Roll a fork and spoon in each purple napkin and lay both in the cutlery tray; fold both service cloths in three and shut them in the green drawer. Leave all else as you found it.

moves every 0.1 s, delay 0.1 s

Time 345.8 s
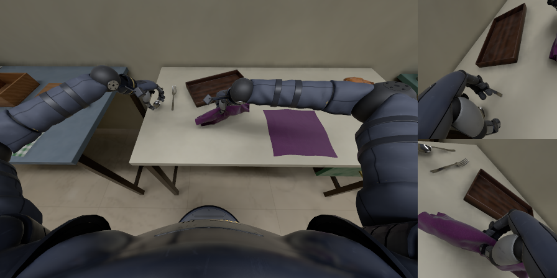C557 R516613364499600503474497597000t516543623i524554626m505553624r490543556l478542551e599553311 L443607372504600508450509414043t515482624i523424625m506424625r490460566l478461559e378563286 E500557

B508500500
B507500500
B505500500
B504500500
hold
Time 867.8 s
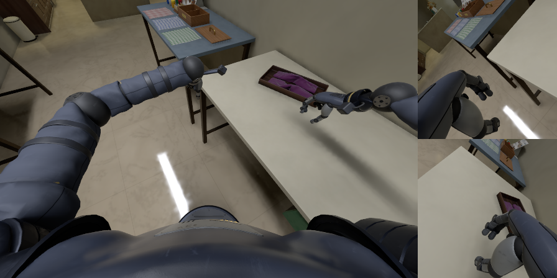C557 R604604349497600508468491594039t515520624i524574625m506574625r490540566l479539560e640547248 L488607389499600509515509401040t515480624i523426625m507425625r490460566l479461560e423565318 E500557

B434500501
B436500501
B440500501
B445500500
B450500500
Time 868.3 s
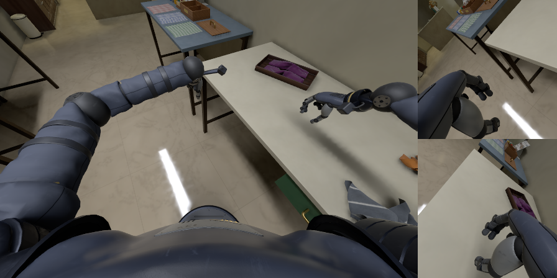C557 R604604349497600508468491594039t515520624i524574625m506574625r490540566l479539560e640547248 L488606389499600509515509402040t515480624i523426625m507425625r490460566l479461560e423565319 E500557

B456500500
B463500501
B470500501
B477500500
B485500500
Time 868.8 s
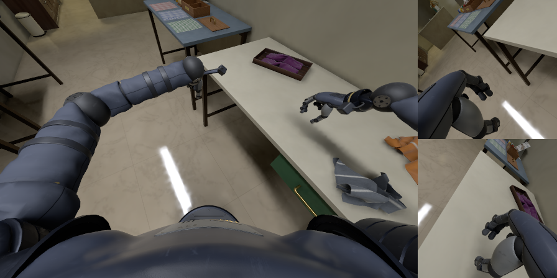C557 R604604349497600509468491594039t515520624i524574625m506574625r490540566l479539560e640547249 L488606389499600509515509402040t515480624i523426625m507425625r490460566l479461560e423565319 E500557

B494500500
L500501502 B499500496
B500500488
B498500478
R502499498 L502498498 B497500469
